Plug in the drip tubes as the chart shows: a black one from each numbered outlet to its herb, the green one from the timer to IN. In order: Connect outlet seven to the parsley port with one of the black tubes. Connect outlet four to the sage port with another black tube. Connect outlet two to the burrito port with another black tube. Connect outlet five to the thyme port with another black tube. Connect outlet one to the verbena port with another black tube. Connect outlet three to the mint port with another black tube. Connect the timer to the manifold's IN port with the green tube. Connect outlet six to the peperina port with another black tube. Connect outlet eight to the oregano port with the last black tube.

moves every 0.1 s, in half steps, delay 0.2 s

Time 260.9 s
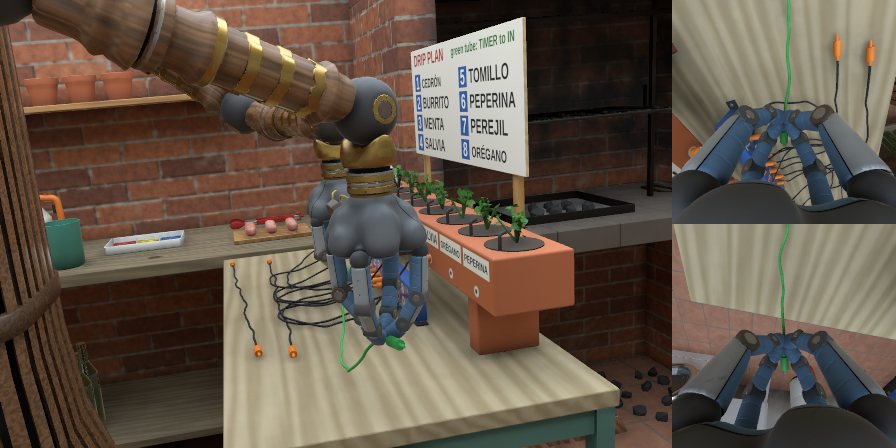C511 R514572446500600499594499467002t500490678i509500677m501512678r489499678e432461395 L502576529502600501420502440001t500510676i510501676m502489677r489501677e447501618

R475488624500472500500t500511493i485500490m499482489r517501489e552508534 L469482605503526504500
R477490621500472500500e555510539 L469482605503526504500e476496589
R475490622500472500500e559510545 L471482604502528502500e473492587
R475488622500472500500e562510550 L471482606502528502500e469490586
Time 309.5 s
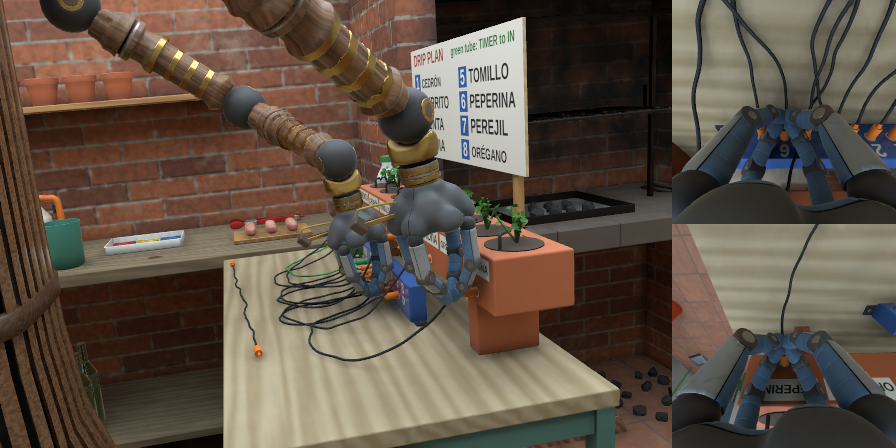C511 R544575479520598503556486581002t500488677i508499676m502510676r491497674e464450418 L516597557520598504419514556002t500513678i509502676m503491676r491503676e445498637

hold
R522496506 L521498510m497534472
hold
hold
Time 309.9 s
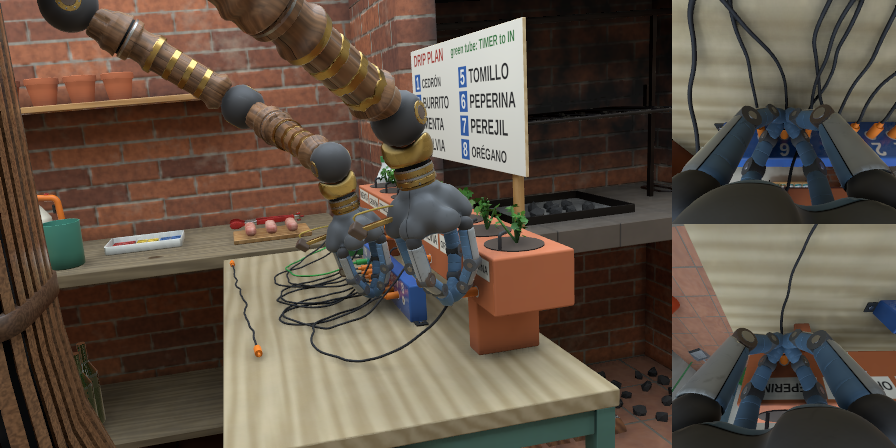C511 R544575479523597504556483581002t500488677i508498676m502510676r492496674e464451417 L516597557524597505419517556002t500513678i509503676m503491676r491504676e446497637

R509496502t500523484i470502476m497470476r528504479 L508498509t500475482i468497475m497532475r530496476
R496496501t500520487i473502480m497474480r524504483 L497498507t500478485i472497479m497528479r526496480
R496496501t500513491i482502487m498482487r516503489 L497498505500500498500t500485490i481497486m497519486r518496487
R498496502t500500498i500501497m498498497r500503499 L497498505t500499496i499497496m497501496r500497497
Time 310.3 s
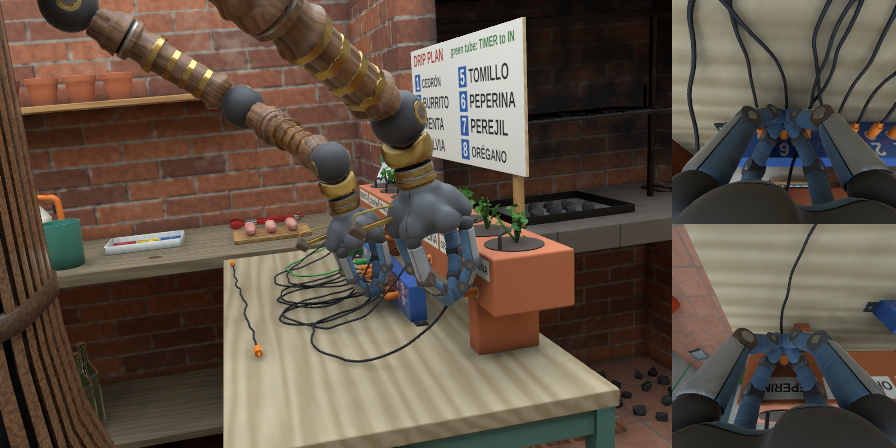C511 R544575479523597504556483581003t500488677i508498676m502510676r491497675e463450416 L516597557524597505419517556002t500513678i509503676m503491676r491503676e445498638

Rt500491502i513501503m498510502r488503504 Lt500509501i512498502m497488502r488497503
R500494502t500490502i515501503m498512502r486503504 Lt500510501i514498503m497487502r486497503
Rt500493502i515502504m498513504r485504505e505496505 Lt500508502i515497504m497487504r485497504
Ri507501502m499507502r490503503 L498496502i508499502m497489503r489498503
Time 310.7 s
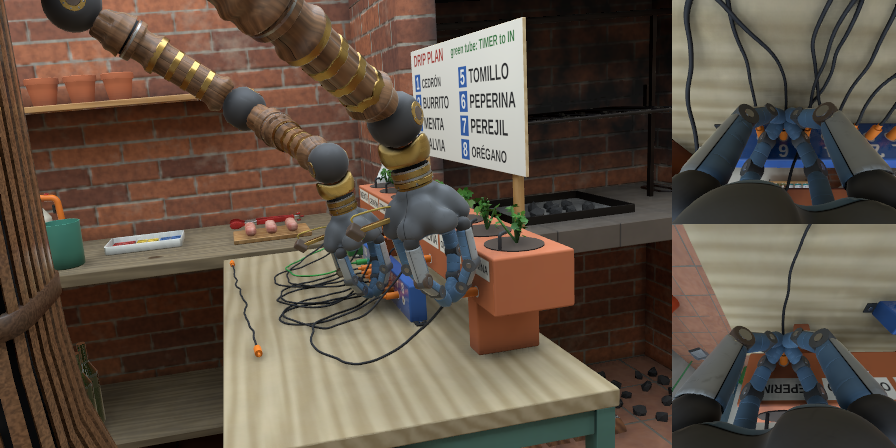C511 R544575479524597504556483581013t500482678i515499676m501515677r486497676e462450415 L515597557524597505419518556013t500518678i514502676m502485676r486501676e445498639

R494488501i501500501m500502501r493503502 L495486503i502500501r491498503
R488478501i498500500m500499500r500501500 L488474501i498500500m498497501
R477468497498500502500r503499499 L481454498499500504500t500499500m500502500
R464464493499500506500 L477436499499500513500m501504499r502500500e516476509
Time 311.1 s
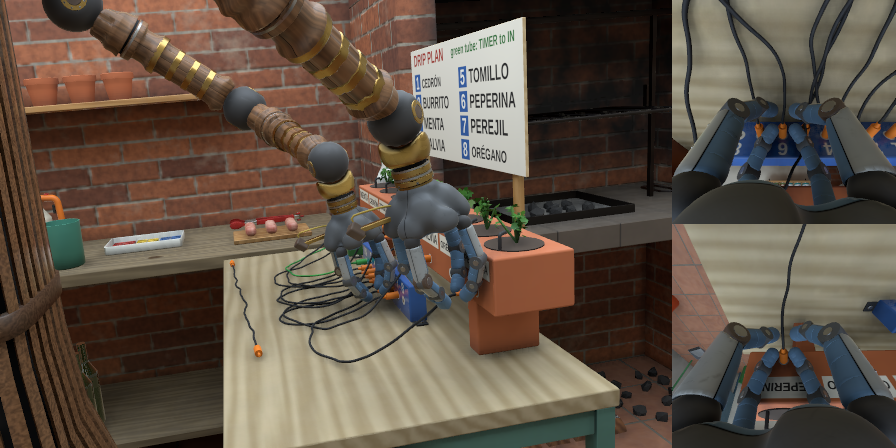C511 R543574479524597504555482581027t500477679i524500679m500524679r473501680e462448414 L515595557524597505419518556030t500523679i525500679m499473680r474499680e445498640

R445466491499500513500 L472424502496498521500r505501499e519468512
R429474491496500521500 L463422510495492526500e513472516
R424482498496506521500r501500500 L452444533494480522500e491492535
R424490510498516519500 L436476554497470513500e466516550
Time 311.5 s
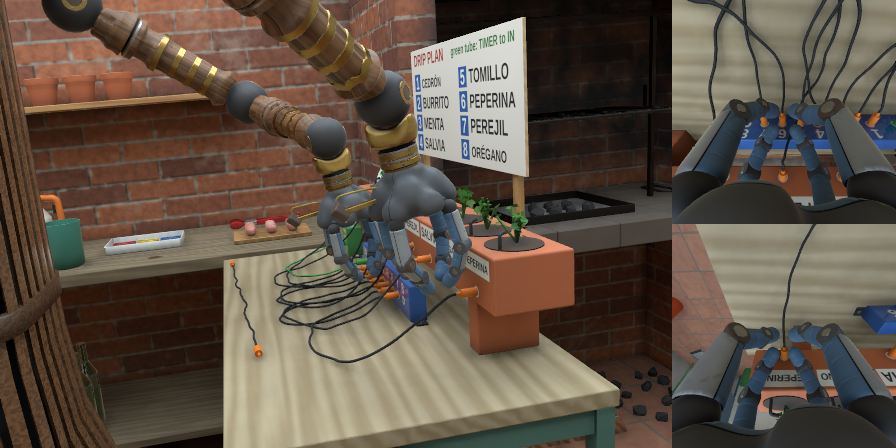C511 R533567477518598503557487581026t500477679i523500679m500523679r476500679e459441410 L509581557514599503417510555026t500522679i523500679m500476679r475499680e447492644

R426500528499526513500 L427494571499462506500e447530560
R431506539499536506500 L426498577499458504500r501500500e438532564
R434510545499540504500 L426500577499458504500m500501500e431534561
R436510544499540504500 L426502577501458504500e428532558
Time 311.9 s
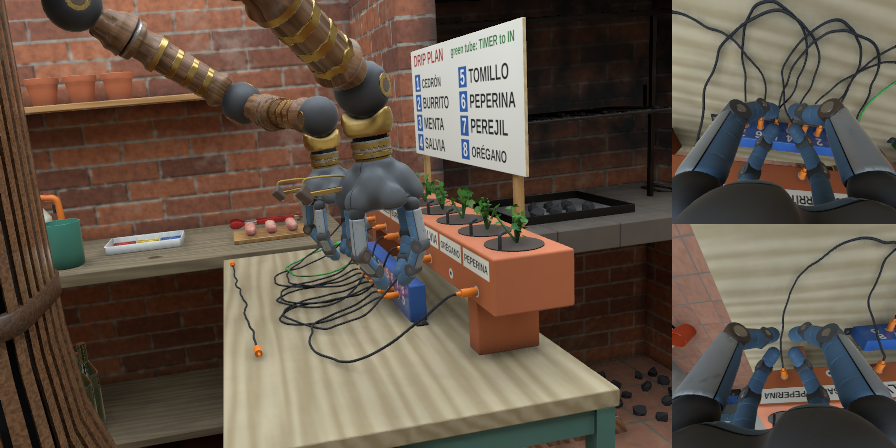C511 R517566480507600500569495572026t500477679i523500679m500523679r477500679e458440409 L496575569506600503406505533026t500522679i523500679m500476679r476500679e435498659

R438512544501540504500 L426504577501458504500e422530555
R438512544500540502500 L426502577499458504500e417528552
R436510546500540502500 L424502577499458504500e413526551
R438508546500540502500 L427502579500458502500e410524548
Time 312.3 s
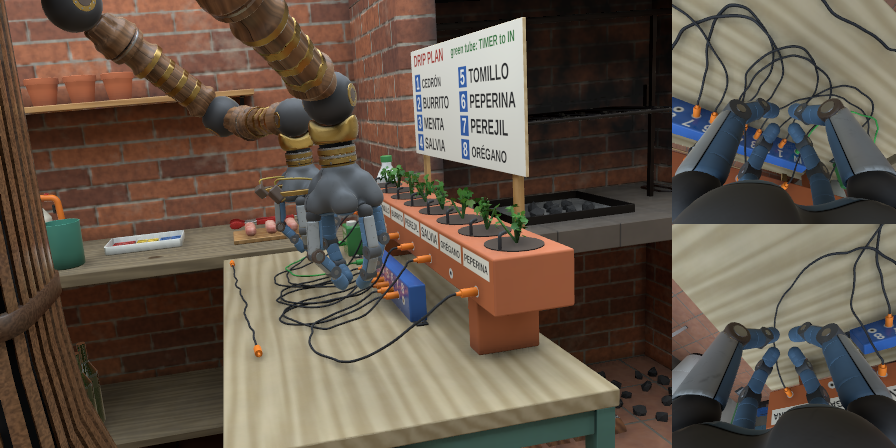C511 R504568489505600499588496547026t500477679i523500679m500523679r477500679e458447410 L480576586504600503400504502025t500522679i523500679m500477679r477500679e417504672

R438510544502540502500 L427502579500458502500e405518543
R438510544502540502500 L427500579499458504500e402514541
R440510543500542502500 L427500579499458504500e400510538
R441510541500542502500 L429502580500458502500e397506534
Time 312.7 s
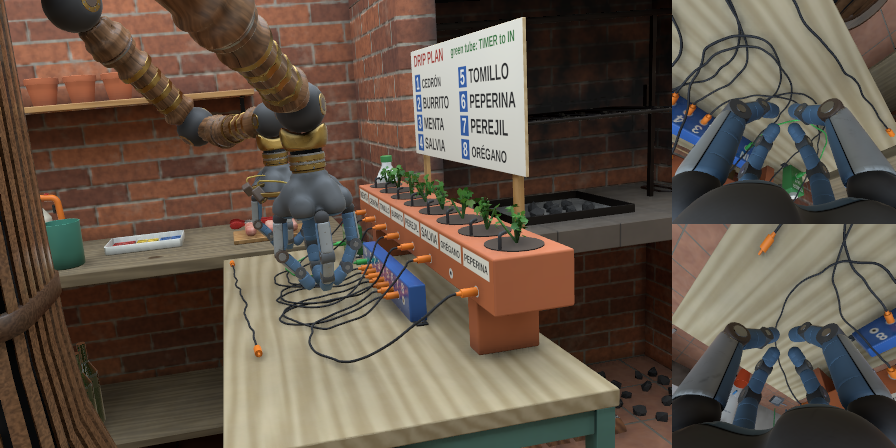C511 R490571499503600498598497518026t500477679i523500679m500523679r477500679e456457411 L465576603503600502405503470025t500522679i523500679m500477679r477500679e394509683

R439510541502540502500 L429502580500458502500e394500530
R439512541502540502500 L427502581499458504500e391494527
R441512541500540502500 L429502580498458502500e388490522
R441512541500538502500 L429502580498458502500e387486518
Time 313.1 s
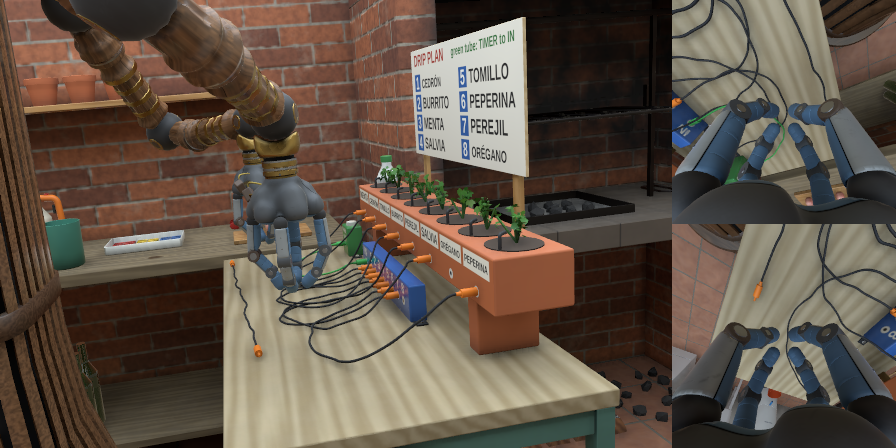C511 R477573508502600499599498486026t500477679i523500679m500523679r477500679e453470414 L450576620501600502419502442025t500522679i523500679m500477679r477500679e369509691

R443516539502536502500 L431502580498458502500e402464529
R446524534502532500500 L434508577498462502500e418444540
R455544528500520500500 L444530563500474502500e448434546
R462562522500508500500 L457554548500484500500e468450531
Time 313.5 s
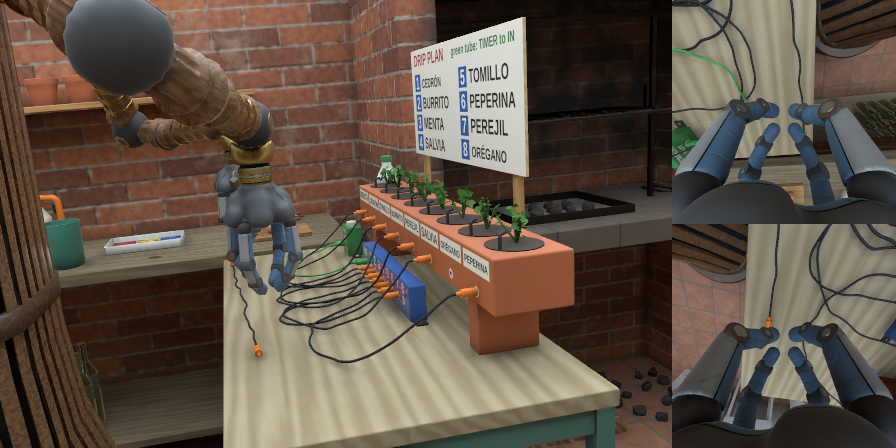C511 R465577517500600500591500458026t500477679i523500679m500523679r477500679e448484417 L435577638501600500441501419025t500522679i523500679m500477679r477500679e346501697

R471570516 L469570535e491458526
R476566511 L474572524e501476516
R485548505 L484556513e500498502
R494528499 L493534506
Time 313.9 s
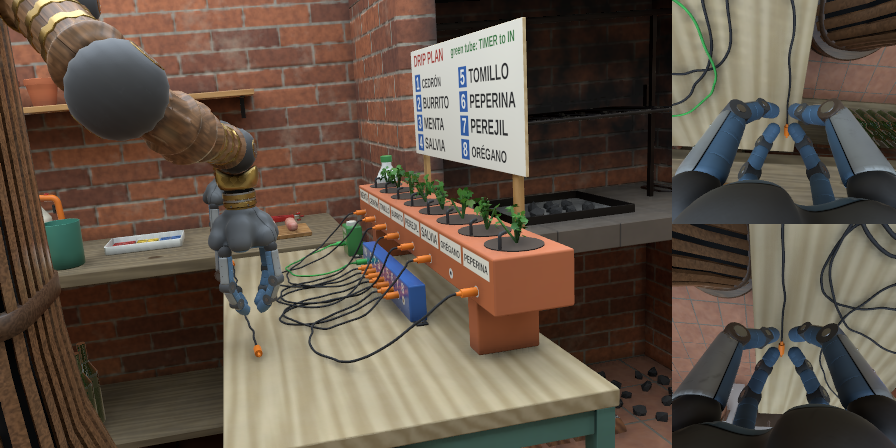C511 R457591522500600499588500452026t500477679i523500679m500523679r477500679e445493423 L426590648500600501450501413025t500522679i523500679m500477679r477500679e342491703

R496512499 L496514499500500500500
hold
hold
hold
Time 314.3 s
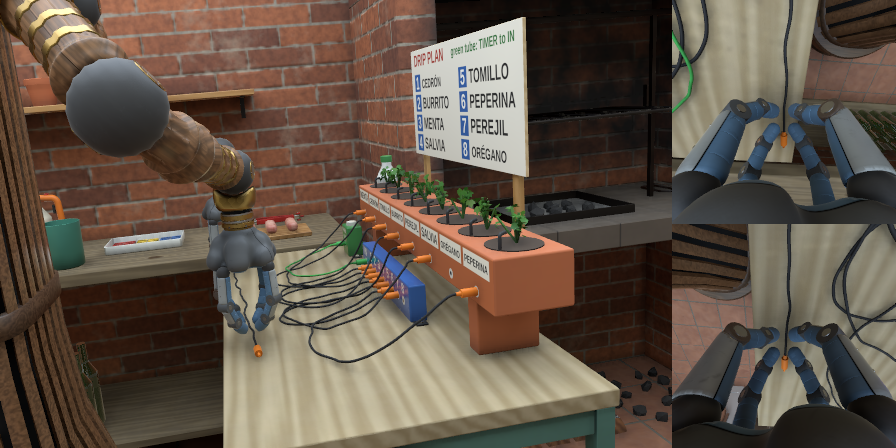C511 R456596522500600500588500452026t500477679i523500679m500523679r477500679e445495424 L425596649500600500450500413025t500522679i523500679m500477679r477500679e341493702

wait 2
R499500496
hold
R500500498
L498500500
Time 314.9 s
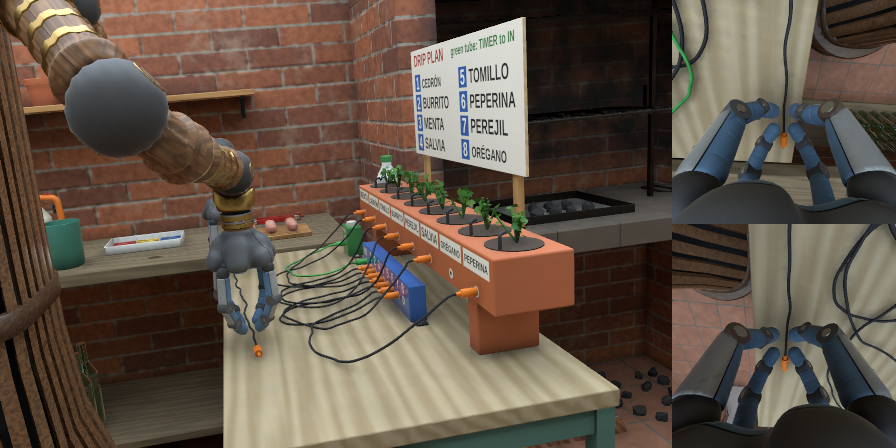C511 R456597522500600500588500452026t500477679i523500679m500523679r477500679e444495423 L425596649500600500450500413025t500522679i523500679m500477679r477500679e341493702

hold
R499500496
R503502487500502500500 L494502509
R508506478 L490506522500502500500
R508512472500504500500e495486485 L488510531
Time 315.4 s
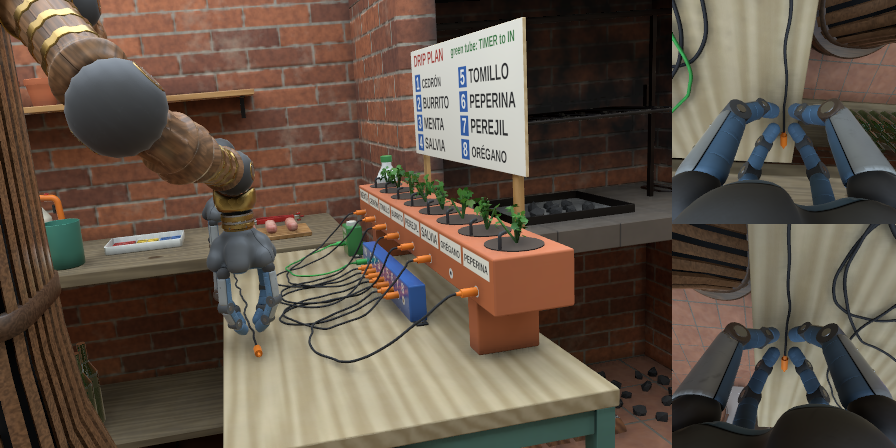C511 R456597522500600500588500452026t500477679i523500679m500523679r477500679e444495423 L425597650500600500450500413025t500522679i523500679m500477679r477500679e341492702

R508516472e493488485 L489516533500504500500
R506520482502502500500e492498491 L492520522
R502522491 L495522507
R498516498 L498518498
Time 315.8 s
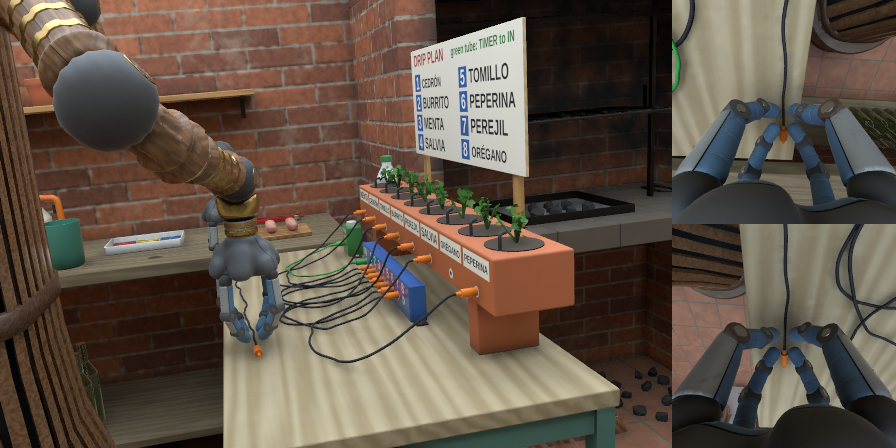C511 R458600516500600500587500450026t500477679i523500679m500523679r477500679e442493420 L423600657500600500448500414025t500522679i523500679m500477679r477500679e339490703

R498512498 L500512498
R498508498500500500500 Lt500501500
Rt500503500i497500500m500497500r503500500 Lt500498500i498500500m500503500r503500500
Rt500505500i495500500m500495500r505500500 Lt500495500i495500500m500505500r505501500
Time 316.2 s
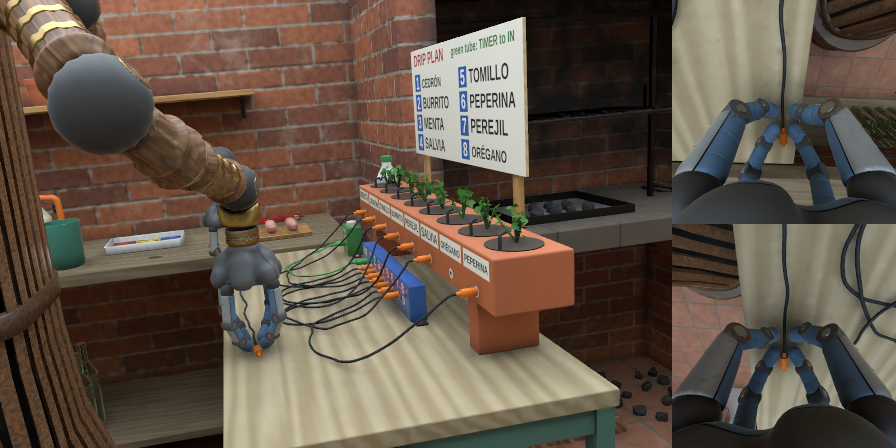C511 R459602516500600501587500450025t500478679i523500679m500523679r477500679e442494420 L422602657500600500448500415025t500522679i522500679m500477679r478500679e339491703

Rt500505500i495500500m500495500
Rt500505500i495500500m500495500r505499500 Lt500495500i495500500m500505500r505500500
Rt500504500i495500500m500495500r505500500 Lt500496500i495500500m501505500r505500500
Rt500503499i496500498m500496498r504500498 Lt500499499i497500499m501503499r503500499
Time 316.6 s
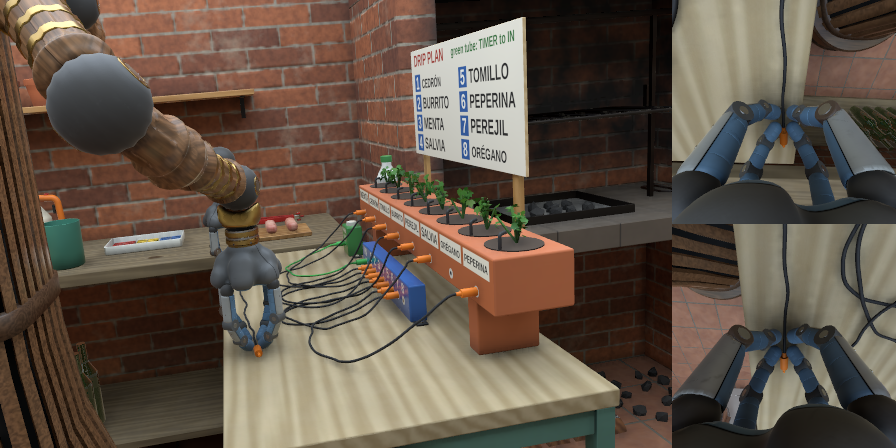C511 R458602516500600501587500450016t500483679i518500679m500518679r482500679e442494420 L423602657500600500448500415016t500517679i518500679m499482679r482500679e339491703

Rt500507497i490500495m500490495r509500495 Lt500495497i492500496m500508496r508500496
Rt500510495i486500492m500485492r514500492 Lt500491495i487500492m500513492r513500492
Rr514500493 Lt500491496i487500493m500514493r514499493
R502504498
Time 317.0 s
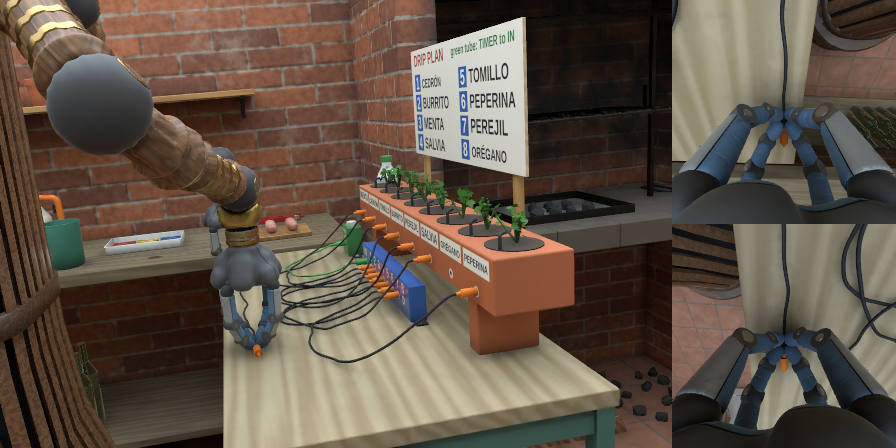C511 R458603516500600501587500450006t500488678i513500677m500513677r486500677e442494420 L422603657500600500448500415007t500514677i513500677m500486677r487501677e339491703

hold
Ri489500494
hold
hold
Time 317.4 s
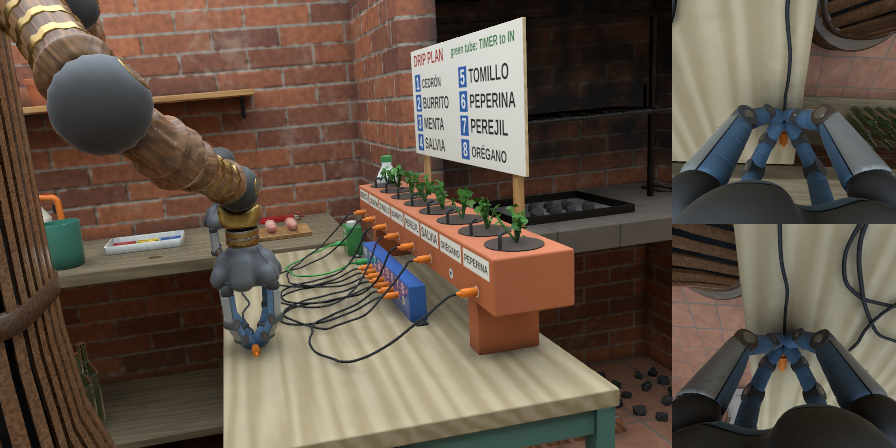C511 R458603516500600501587501450003t500489677i511500677m501512677r488499677e442494420 L422603657500600500448500415005t500512677i512500677m501487677r488500677e339491703

R500500498t500514491i479500486m499479486r522501486 L498502498t500486492i480500487m499522486r522500486
R500494498t500523484i468500475m499467475r533501475 L500494498t500477484i468500475m499533474r533500474
R500476500t500524482i465500472m499465472r535502472 L499478496t500475483i466500473m499536472r536499472
R502458500500498500500r535502472 L503458495t500478484i469500476m499532475r532499475
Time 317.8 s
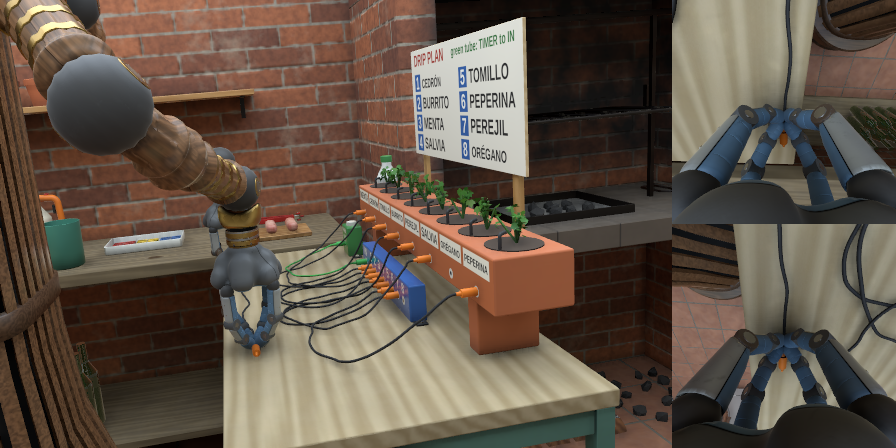C511 R458603516500600500586500450002t500489677i510500676m501511677r489498677e442494420 L422603657500600500448500415004t500512677i511500676m501488677r489501677e339491703

R510438498500496500500 L516438487500504500500t500484489i477500483m498525483r524499483
R520424498500492498500e529458492 L530422477500510500500t500489494i484499490m498517490r516499490
R528416498500488498500t500524483e537448492 L541414471500512500500t500486491i480499486m498521486r520499486e554476521
R533414499500486500500e538444494 L549414463502514498500t500483489i476499483m498525483r524499483e566478521
